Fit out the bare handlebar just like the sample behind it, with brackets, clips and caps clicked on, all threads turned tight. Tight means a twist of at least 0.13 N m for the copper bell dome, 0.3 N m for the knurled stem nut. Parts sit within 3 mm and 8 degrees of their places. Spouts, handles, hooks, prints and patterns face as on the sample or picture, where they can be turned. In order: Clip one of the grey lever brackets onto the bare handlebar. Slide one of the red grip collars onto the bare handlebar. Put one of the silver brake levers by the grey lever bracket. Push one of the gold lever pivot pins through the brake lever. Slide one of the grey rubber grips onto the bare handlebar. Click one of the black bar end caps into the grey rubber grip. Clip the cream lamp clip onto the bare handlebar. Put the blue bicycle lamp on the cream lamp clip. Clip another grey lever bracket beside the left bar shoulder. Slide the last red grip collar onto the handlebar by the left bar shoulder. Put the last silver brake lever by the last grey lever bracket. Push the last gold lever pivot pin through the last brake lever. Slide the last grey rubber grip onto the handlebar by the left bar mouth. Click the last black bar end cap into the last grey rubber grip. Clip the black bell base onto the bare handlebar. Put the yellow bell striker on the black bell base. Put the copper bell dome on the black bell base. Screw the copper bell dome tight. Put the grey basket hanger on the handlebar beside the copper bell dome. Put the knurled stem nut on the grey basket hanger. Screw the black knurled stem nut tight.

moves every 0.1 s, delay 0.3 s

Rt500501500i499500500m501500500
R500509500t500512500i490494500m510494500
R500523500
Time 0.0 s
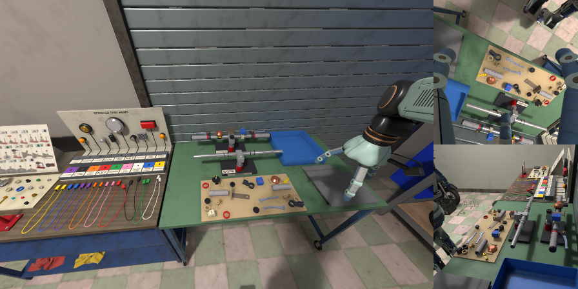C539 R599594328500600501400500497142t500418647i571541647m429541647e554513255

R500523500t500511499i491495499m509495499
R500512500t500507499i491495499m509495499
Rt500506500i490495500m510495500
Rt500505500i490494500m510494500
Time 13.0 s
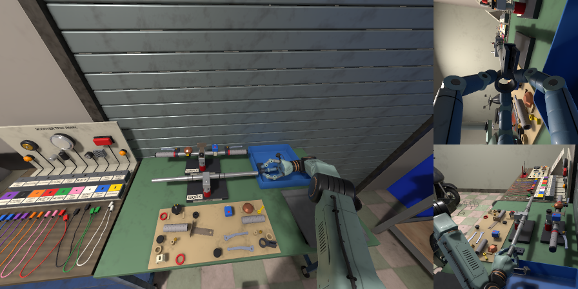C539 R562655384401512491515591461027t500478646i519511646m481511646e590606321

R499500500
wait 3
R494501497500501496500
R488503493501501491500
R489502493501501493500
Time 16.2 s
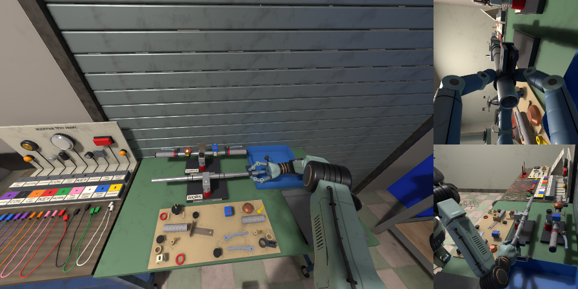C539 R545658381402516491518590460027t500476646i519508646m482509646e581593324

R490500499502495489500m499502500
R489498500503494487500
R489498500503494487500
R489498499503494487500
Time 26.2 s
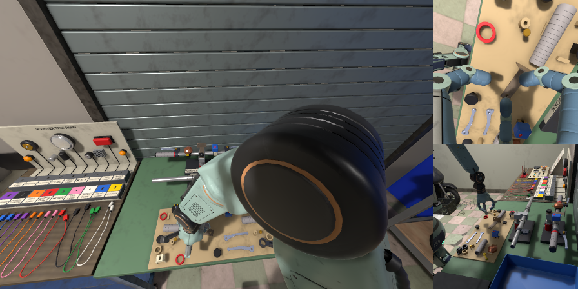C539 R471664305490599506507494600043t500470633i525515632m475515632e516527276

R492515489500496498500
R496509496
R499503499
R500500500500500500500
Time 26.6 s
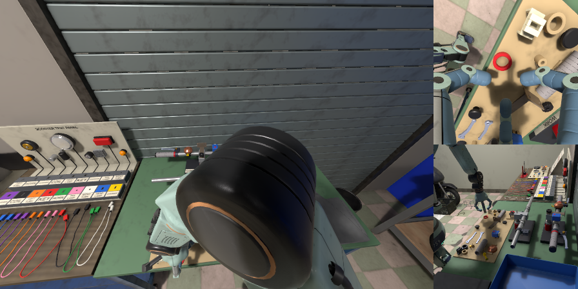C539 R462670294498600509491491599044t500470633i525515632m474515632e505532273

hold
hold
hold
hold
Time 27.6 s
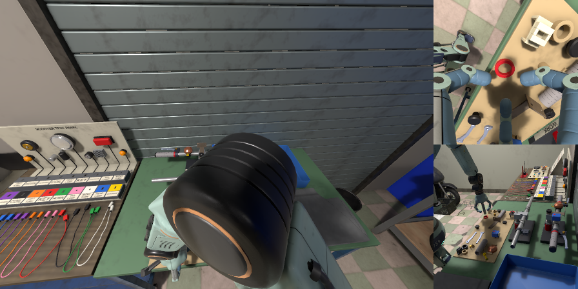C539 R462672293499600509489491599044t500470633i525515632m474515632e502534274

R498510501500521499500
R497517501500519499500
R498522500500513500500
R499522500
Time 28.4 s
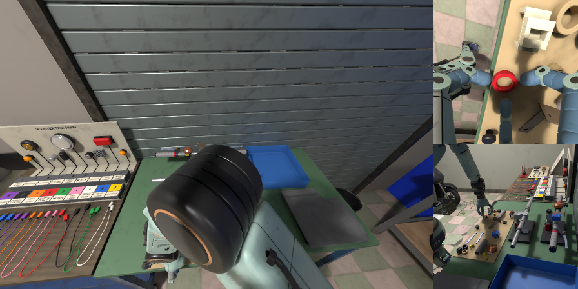C539 R461682293502600509516491598044t500470633i525515632m474515632e496540277

hold
Rt500506500i496498500m504498500
hold
Ri496497500m504498500
Rt500499500i496497500m504498500
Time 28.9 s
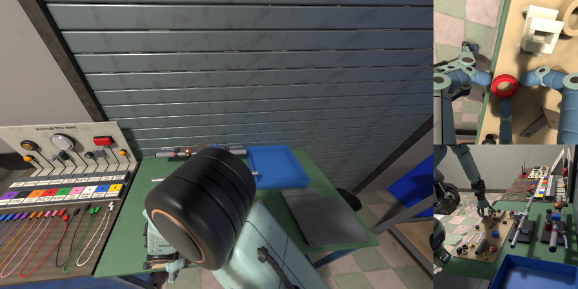C539 R461684293502600509517491598043t500470633i525515632m474515632e494542277

Ri496497500m504498500
Ri496498500m504498500
Rt500501499i499500499m501499499
Rt500504499i497499498m503498498
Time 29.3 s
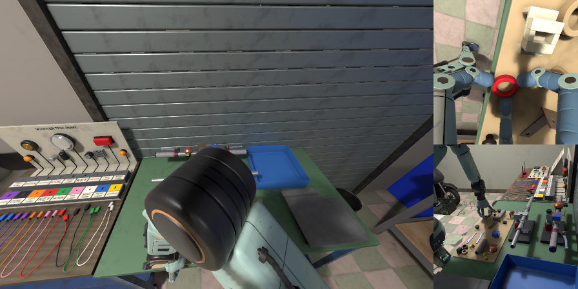C539 R461684293502600509517491598034t500474633i521512633m479513632e494542277

Rt500506497i494497496m506497496
Ri493496496m507496496
Rt500506498i493496497m507496497
R500496500
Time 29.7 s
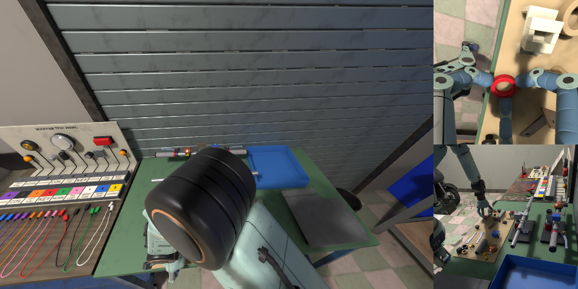C539 R461684293502600509517491598032t500474632i520511632m480512632e494542277

R500492500
R500487500t500506497i493497497
R501485500
R500489500
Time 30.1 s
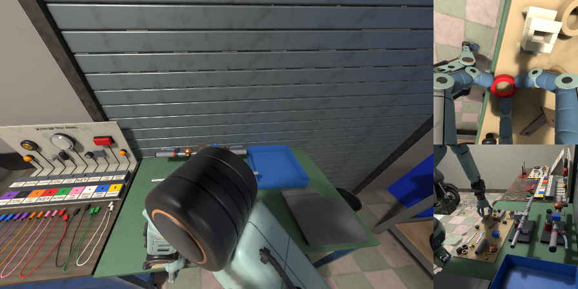C539 R461683293502600509517491598030t500475633i519510632m481511632e495542277

hold
hold
hold
R503483503500501501500
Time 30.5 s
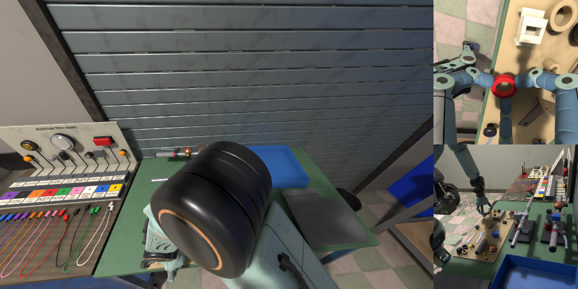C539 R461678293502600509517491598030t500475632i519511632m481511632e498538276

R509467507500502503500
R524467517499505507500
R537477528498509511500
R538485530497510512500
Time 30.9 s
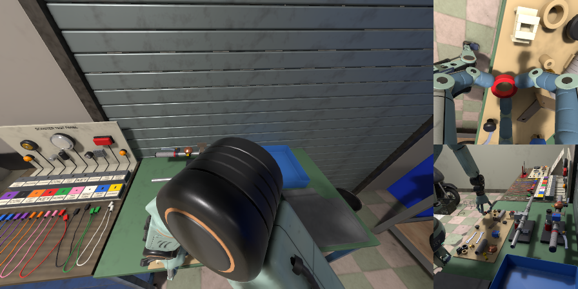C539 R462675294501600509517491598030t500475632i519511632m481511632e500536275

R534490527497510511500
R531492524497509511500
R529493522497509511500
R528493522497509511500
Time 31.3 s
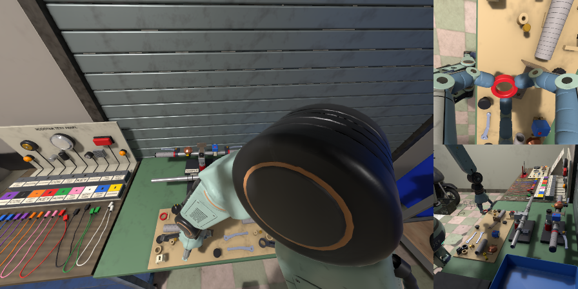C539 R476663305486599506530499595030t500475632i519511632m481511632e518526276

R527494520496508511500
R530493523495510513500
R537491530492513516500
R543490536490515520500
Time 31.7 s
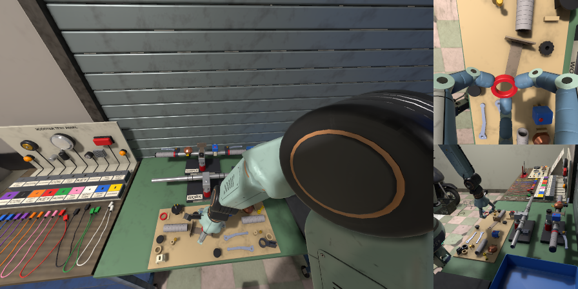C539 R488660315470595504543509590030t500475632i519511632m481511632e530524278

R547489538488516522500
R548489538486516522500
R549489538484515522500
R548490538482513521500
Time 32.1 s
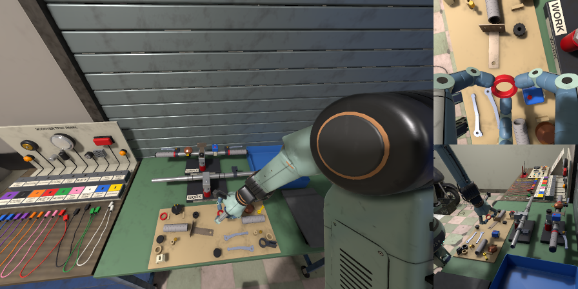C539 R504656328447585501554533577030t500475632i519511632m481511632e543525285

R548490538481511521500
R547490538481510520500i493497496m507497496
R548490538481509520500
R546493538481507518500
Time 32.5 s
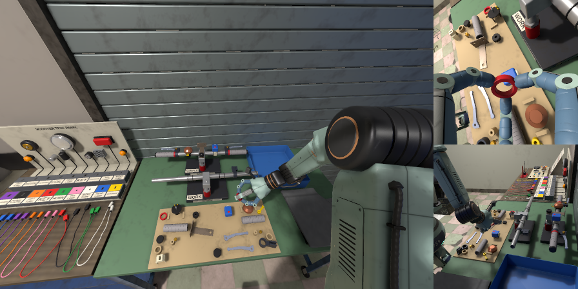C539 R525650344422563496552567553030t500475632i519511632m481511632e560536299

R545498540482505517500
R539508541483504515500
R529523542485503513500
R517532540487502511500
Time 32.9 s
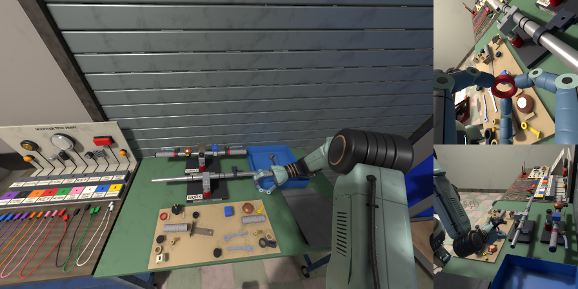C539 R543645359408540493536589529030t500475632i519511632m481512632e577555311

R504530533491501507500
R496521525495501504500
R494511513
hold
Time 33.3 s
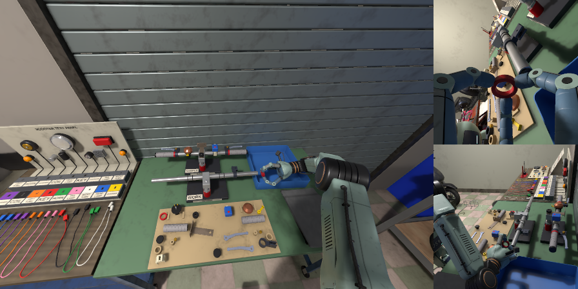C539 R557653378402518490517598506030t500475632i519511632m481512632e587587320

R498501501
hold
hold
hold
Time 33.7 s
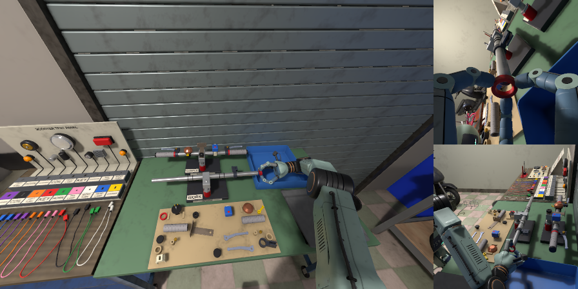C539 R556657383402515490515599503030t500475632i519511632m481512632e587601322

hold
R499501500
hold
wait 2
R496499499500498496500
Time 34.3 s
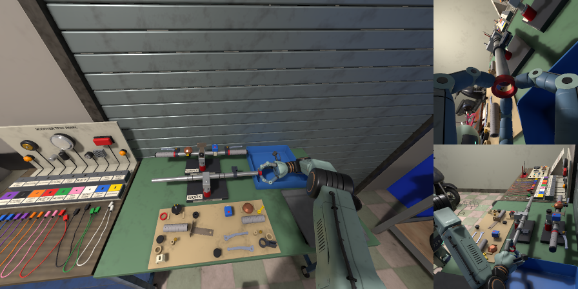C539 R556657383402515490515599503030t500475632i519511632m481512632e587601322

R492499499501496492500
R492499499501497494500i493498497m506496497
R494500499
R497502499
R498504499
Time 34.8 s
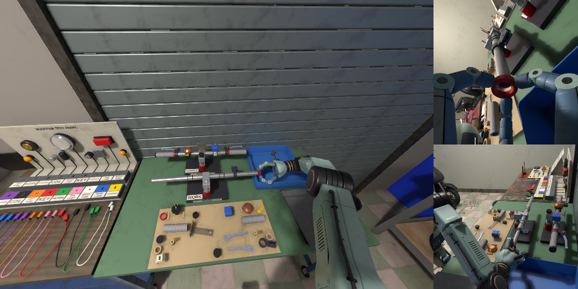C539 R554657382403521488520598504030t500475632i519511632m481512632e585598323

R498504499499502504500
R498503499499504508500
R496502499499503506500
R494501499
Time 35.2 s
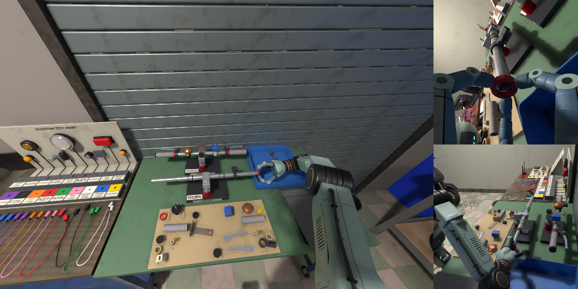C539 R553658382403522487522597505030t500475632i518511632m481512632e584597323

hold
hold
R503499501
R510498501
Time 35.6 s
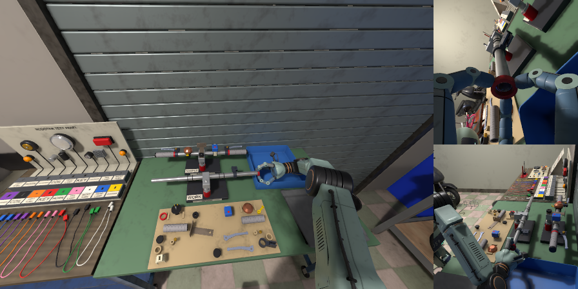C539 R552658382402515490515599503029t500475632i518511631m481511631e585598323

R510498501
hold
hold
hold
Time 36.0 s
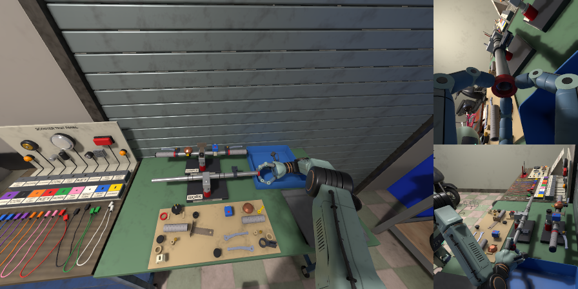C539 R554657382402515490515599503030t500475632i519512632m481512632e586599323

R502502500499503514500
R502503501498505525500
R501503501498504519500
R497501500
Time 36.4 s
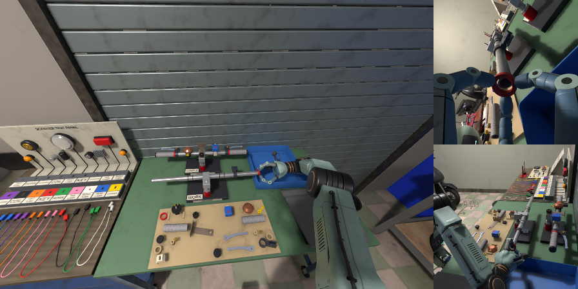C539 R555657382402515490515599503029t500475633i518511632m481511632e586600323

R497502498i494496497m507498497
R499505497500500501500
R500505498500502504500
R498502499499504507500
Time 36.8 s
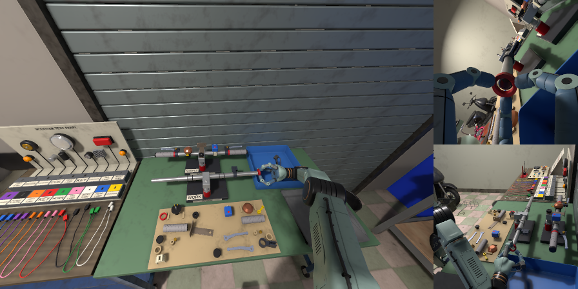C539 R555657383401491495491600500029t500476633i518512632m481511632e587612322

R496501500499504506500
R496501501
hold
hold
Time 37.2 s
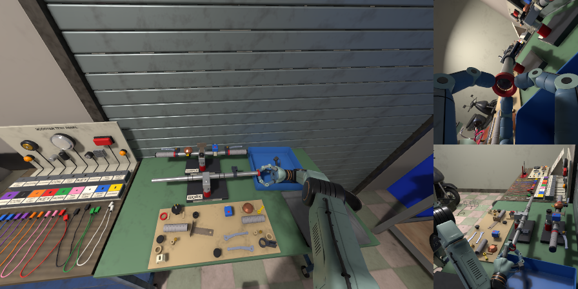C539 R554658382401485498485599501029t500476632i519511633m482512632e587613322

R503500501
R504500501
R503500501
Rt500505497i493498496m506496496
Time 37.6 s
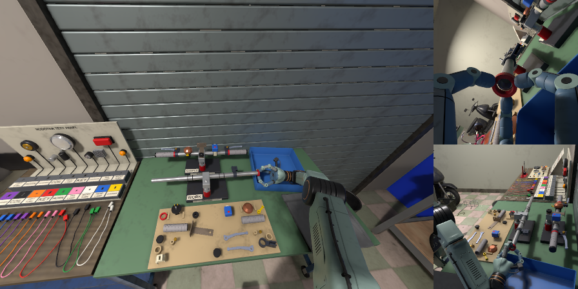C539 R554658382401484500484599500029t500476632i519511633m482512632e587612322

R501501500500500500500t500504499i494497497m505495497
Rt500503500i497498499
Rt500501502i499499501m501499501
Rt500500501
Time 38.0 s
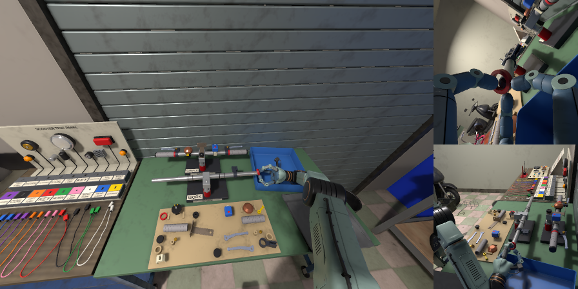C539 R555657382401484500484599500020t500480630i514508630m486510630e588613322

hold
R500500500500500500500t500502500i498498500m502499500
hold
hold
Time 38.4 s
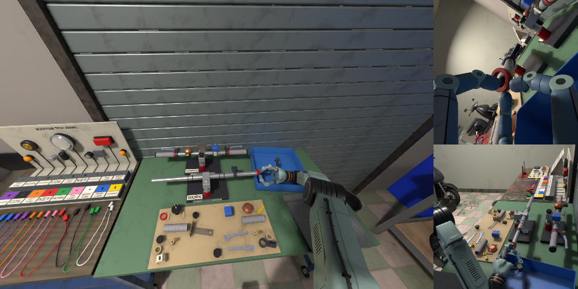C539 R555658382401484500484599500015t500482631i512507630m487507629e588613322

Rt500501500i497498499
hold
hold
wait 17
R499500500501500495500i498499499
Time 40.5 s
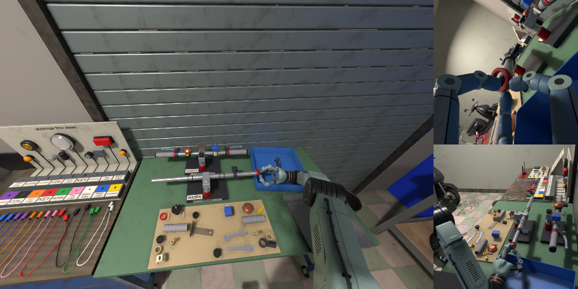C539 R556658382401484500484599500013t500484631i512507631m487507630e588613322

R499500500501500490500t500499501i501500500m500500501
R499500499501500488500t500497501i503502501m498502502
R499500499501500487500t500497502i505503502m496503503
R500501500502500487500t500498501
R500501500501500488500m498501501
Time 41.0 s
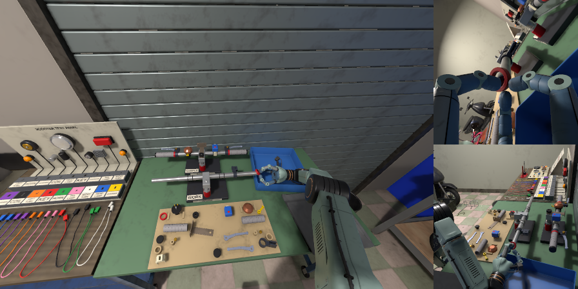C539 R555658382400493500493600501013t500484631i512507631m487507631e588609322

hold
R500500500500500497500
hold
hold
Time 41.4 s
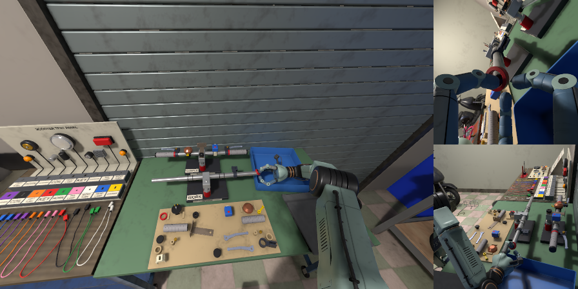C539 R555659382401511501511599502021t500482632i516509633m484509633e588598322

hold
hold
hold
R501499501
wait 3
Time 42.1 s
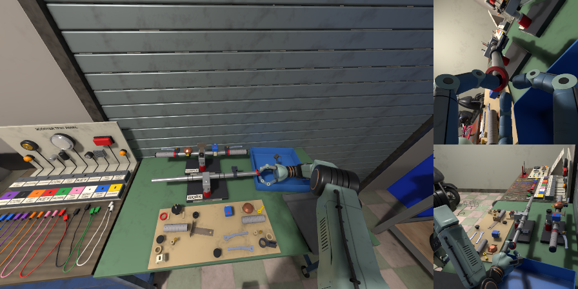C539 R555659382401512500512599502021t500482632i516509633m484509633e588596322

R502499500
R504497500
R505496500
R505495500
R503497500
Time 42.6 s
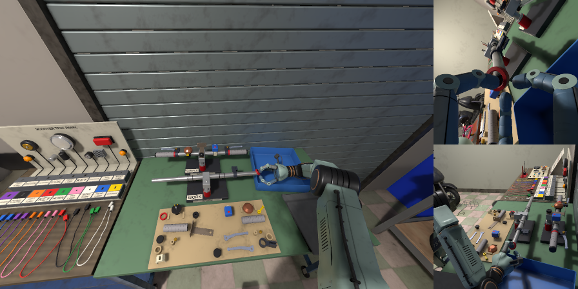C539 R556659382401512500512599502021t500482632i516509633m484509633e588597322

hold
hold
R499497499501499491500t500489501i509505500m491505500
R498495499501499482500
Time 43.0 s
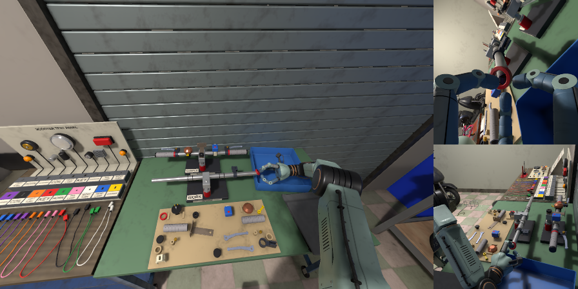C539 R558657382401512500512599502021t500482632i516509633m484509633e589596321

R497494499501499478500
R497495499501499478500t500497500
R497495500501499478500
R496495500501498478500t500500499
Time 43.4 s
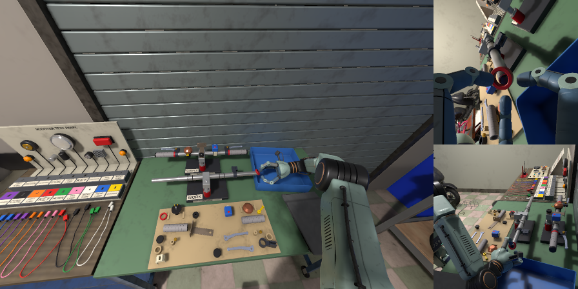C539 R557656382404528500528596503038t500472633i523513633m477513633e587588321

R496495500501498478500
R496495499501498479500
R498496499501499487500
R499498500500500495500
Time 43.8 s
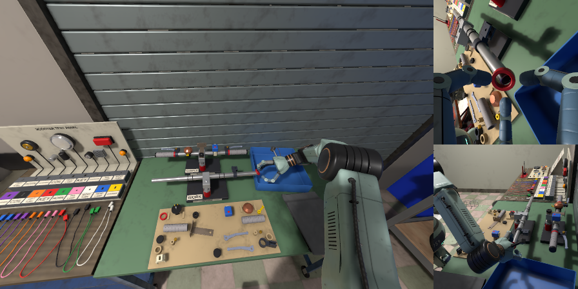C539 R556655382418557499557582506042t500471633i525514633m475514633e581571318

hold
hold
R496505500
R492509501
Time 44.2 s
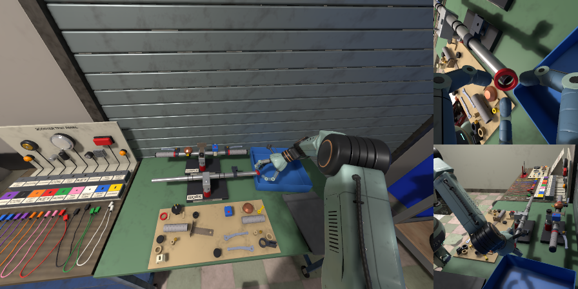C539 R556654382429570499570571507042t500471632i525514633m475514633e575561315

R492509501
R494506500
hold
R499501500
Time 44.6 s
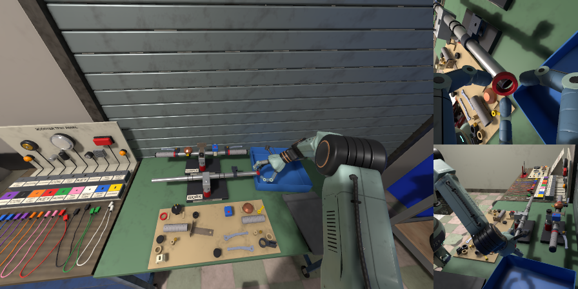C539 R554657382428570499570572507042t500471632i525514633m475514633e575562316

R500500500
hold
Rt500506500i495498500m505497500
hold
Ri495498500
Rt500498500i496497500m505497500
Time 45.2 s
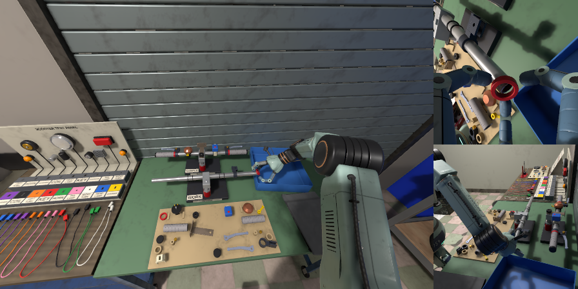C539 R552658382428570499570571507042t500471632i525514633m475514633e574563316

Ri500499500m505497500
Rt500499499i499499499m501500499
Rt500505498i495498497m504498497
Rt500507497i492496495m507497495
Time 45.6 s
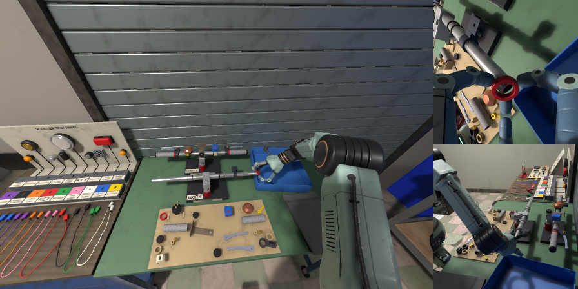C539 R552658382428570499570571507033t500474633i521513633m480511633e574563316

Rt500507497m507496495
Ri493495496
Rt500505498
hold
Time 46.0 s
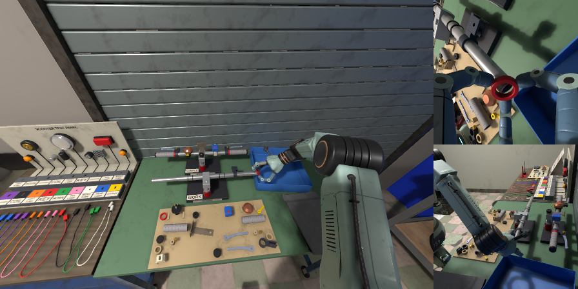C539 R552658382428570499570571507031t500474632i520512632m481510633e574563316

hold
hold
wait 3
R501499500
hold
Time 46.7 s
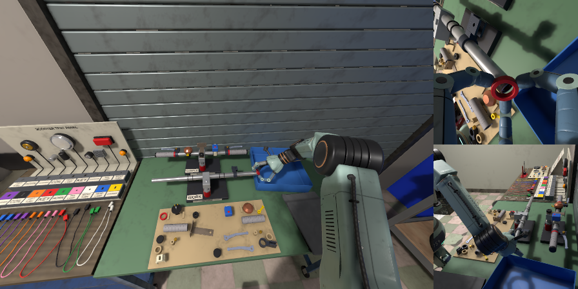C539 R552658382428570499570572507030t500475632i519512632m482510632e574563316

hold
R503500500500500501500
R504500500499499503500
R504501501499499509500t500506497i493494496m506496496
R503502501498500515500t500507496i492494495m507496496
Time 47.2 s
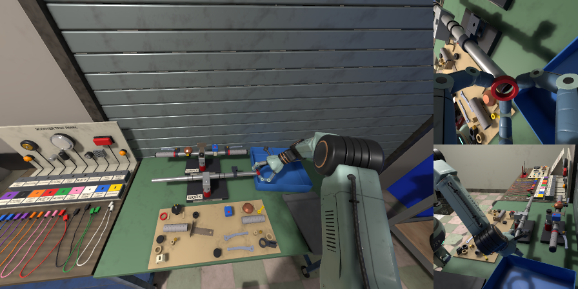C539 R552658382428570499569572507030t500474632i519512632m482510632e574563316

R503502500498500518500t500509495m508495495
R503502500498500519500i491494495
R503502501498500520500t500510494
R503503501499500519500i492495495
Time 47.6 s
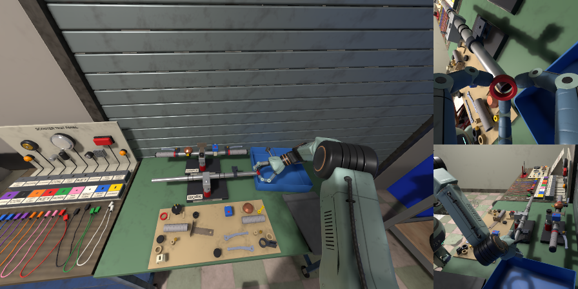C539 R553658382419558496558581506029t500473633i519510632m482509632e577569318

R503503500499500511500
hold
R502501500500501502500
hold
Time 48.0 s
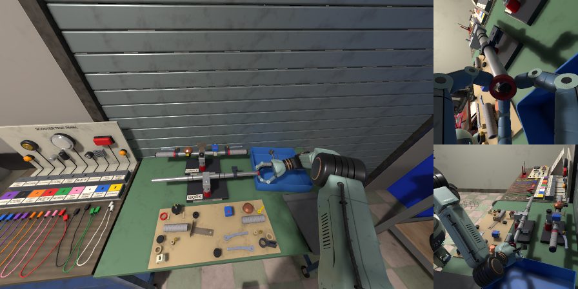C539 R552658382407535495535594504029t500473633i518510632m482508631e583583321

hold
R503502501505500501500t500512493i491493495m510496495
R503502501509500501500t500516490i487491491m514494491
R502503501511500501500i487490491m514494491
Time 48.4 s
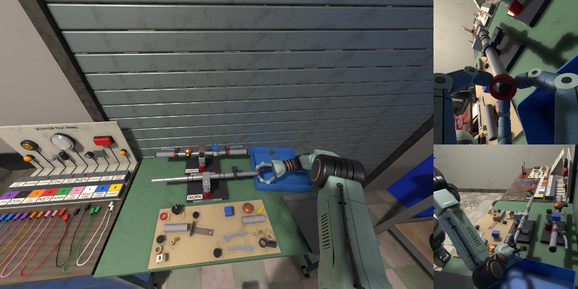C539 R552658382406533495533594504029t500473633i518510631m482508631e583584322

R502503501510500501500i487490490m514493491
R502502500500500500500
R502502500490500499500m513493492
R502502500489500499500
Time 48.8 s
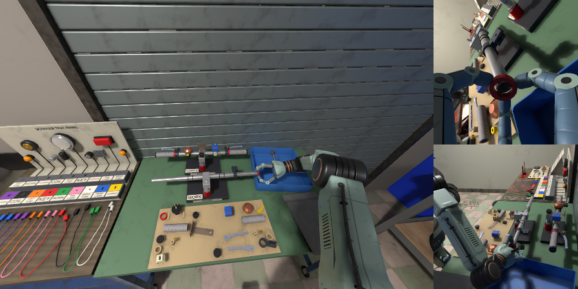C539 R552658382406533499532594514028t500473633i518510632m483508631e584583321

R501502500491500500500
R501501501495500500500
hold
hold
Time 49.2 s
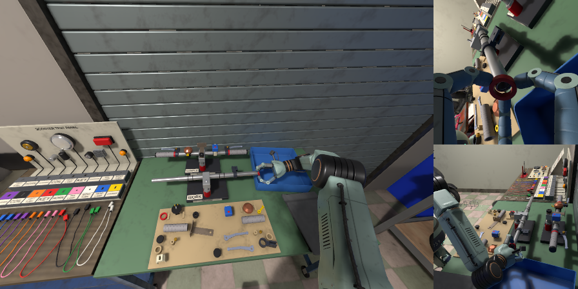C539 R553659382406534496533594507028t500473633i518509631m483508631e584584322

R501502500499501507500
R501503500498501513500
R501503500498500515500
R500503500498500516500i487490491m512492492
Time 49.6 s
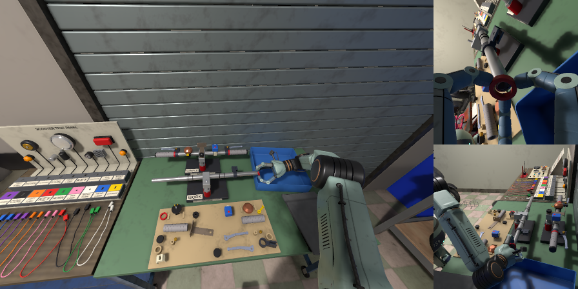C539 R553659382406533495532594504028t500474633i518510631m483508631e583585322

R500503500498500515500
R500504500499500513500
R498503500499500510500
R497503500499500507500
